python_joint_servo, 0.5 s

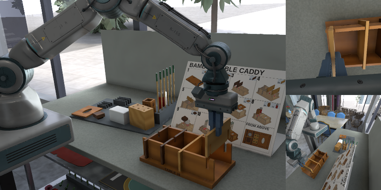R joints 44 54 -25 75 24 56 -74, 389 -531 955, 0 -1 -100, -2 100 -1, 7. Torso joints 598. Base. Camera -325 -913 1345, 69 65 -32, 66 -75 -7
arm.servo_j([0.768, 0.936, -0.428, 1.317, 0.412, 0.971, -1.291])
arm.gripper.move(0.007)
torso.move(0.598)
base.move(0.000, 0.000, 0.000)

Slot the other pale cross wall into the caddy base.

arm.servo_j([0.778, 0.967, -0.412, 1.327, 0.421, 0.938, -1.300])
arm.gripper.move(0.006)
